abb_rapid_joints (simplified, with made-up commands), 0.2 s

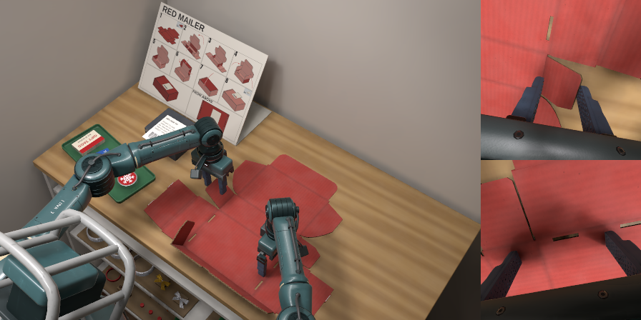R joints 82 17 -82 62 81 -91 -46, 576 -104 795, 0 0 -100, -100 -1 0, 110. L joints 92 14 -93 41 98 -87 27, 630 147 842, 0 -9 -100, 0 100 -9, 45. Torso joints 263. Base. Camera -123 -514 2141, 51 39 -76, 62 -78 1
T_ROB_R: MoveAbsJ [82.0,17.1,-82.3,62.2,80.9,-91.1,-46.1], v10, fine, tool0;
T_ROB_R: g_MoveTo 109.8;
T_ROB_L: MoveAbsJ [92.0,13.9,-93.2,40.9,98.2,-87.5,26.8], v10, fine, tool0;
T_ROB_L: g_MoveTo 44.6;
Set_torso [263.3];
Set_base [0.0,0.0,0.0];

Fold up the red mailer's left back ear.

T_ROB_R: MoveAbsJ [81.1,16.8,-82.7,61.2,80.7,-90.4,-46.3], v30, fine, tool0;
T_ROB_R: g_MoveTo 110.0;
T_ROB_L: MoveAbsJ [92.9,9.4,-92.1,36.9,98.4,-88.9,27.3], v200, fine, tool0;
T_ROB_L: g_MoveTo 43.7;
Set_base [0.0,-0.1,0.0];
